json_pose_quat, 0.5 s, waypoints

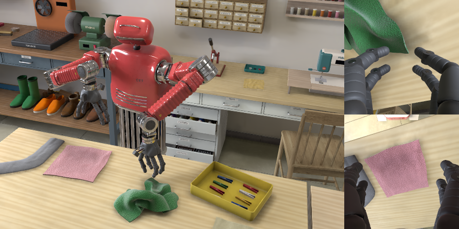R 470 40 203, 0 0 -100, 0 100 0, 126, tips 18 -74 147, 18 74 147, -18 74 147, -18 -74 147. L 508 391 57, 3 12 -99, -27 -95 -12, 41, tips 18 29 147, 18 -29 147, -18 -29 147, -18 29 147. Camera 1613 1100 1074, -76 -43 -49, -50 87 2
{"right": {"position": [0.470, 0.040, 0.203], "rotation": [0.001, 0.000, -1.000, 0.000], "gripper": 0.126, "thumb": [0.018, -0.074, 0.147], "index": [0.018, 0.074, 0.147], "middle": [-0.018, 0.074, 0.147], "ring": [-0.018, -0.074, 0.147]}, "left": {"position": [0.508, 0.391, 0.057], "rotation": [0.061, -0.988, 0.139, -0.006], "gripper": 0.041, "thumb": [0.018, 0.029, 0.147], "index": [0.018, -0.029, 0.147], "middle": [-0.018, -0.029, 0.147], "ring": [-0.018, 0.029, 0.147]}}

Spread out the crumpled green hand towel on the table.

{"right": {"position": [0.470, 0.040, 0.204], "rotation": [0.000, 0.000, -1.000, 0.000]}, "left": {"position": [0.509, 0.400, 0.021], "rotation": [0.068, -0.992, 0.105, -0.006], "gripper": 0.042}}
